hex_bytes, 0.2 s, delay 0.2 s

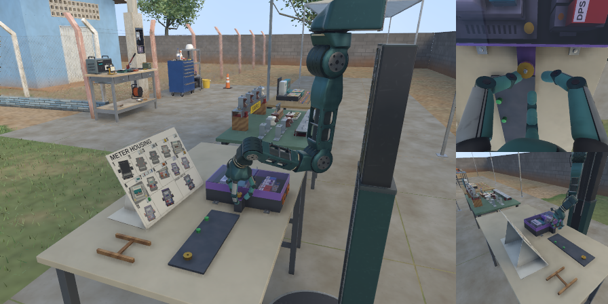R 41 569 1064, 3 99 11, 65 7 -76, 38, tips 0 -27 152, 24 14 152, -24 14 152. Base. Camera 646, 0 34 94, 100 0 0

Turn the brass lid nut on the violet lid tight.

7017AC7F2800800800BEB800800800800800800800800800800800800
